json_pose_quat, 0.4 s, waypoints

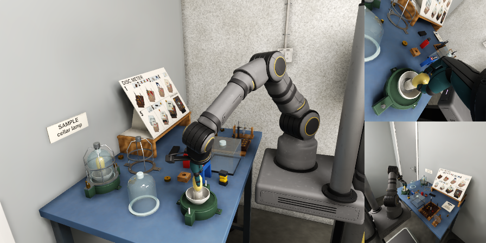R 336 287 105, 1 0 -100, 32 -95 0, 13, tips 9 22 104, 15 58 105, 6 38 53. Base. Camera 89 897 532, 40 -85 -33, -91 -40 -6
{"arm": {"position": [0.336, 0.287, 0.105], "rotation": [0.000, -0.987, -0.161, -0.003], "gripper": 0.013, "thumb": [0.009, 0.022, 0.104], "index": [0.015, 0.058, 0.105], "middle": [0.006, 0.038, 0.053]}, "base": [0.000, 0.000, 0.000]}

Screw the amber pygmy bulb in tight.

{"arm": {"position": [0.336, 0.287, 0.106], "rotation": [-0.001, -0.995, 0.100, -0.003], "gripper": 0.001, "thumb": [0.019, 0.045, 0.096], "index": [0.016, 0.034, 0.096]}}
